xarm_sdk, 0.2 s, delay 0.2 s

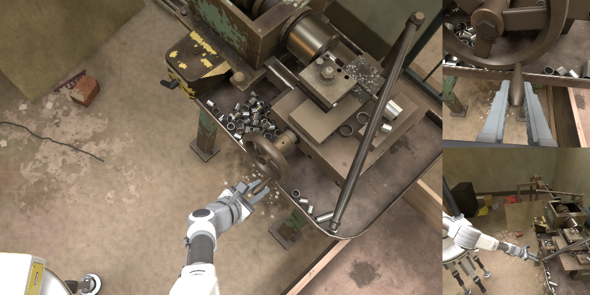R 535 394 836, 56 56 -61, 71 -71 0, 20. Camera 438 98 1895, -1 36 -93, 100 6 1
arm.set_servo_cartesian([534.6, 394.3, 835.9, 180.0, -52.7, 45.0])
arm.set_gripper_position(208)

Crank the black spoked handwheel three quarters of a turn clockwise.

arm.set_servo_cartesian([534.4, 394.3, 836.1, 179.9, -52.7, 45.1])
arm.set_gripper_position(181)
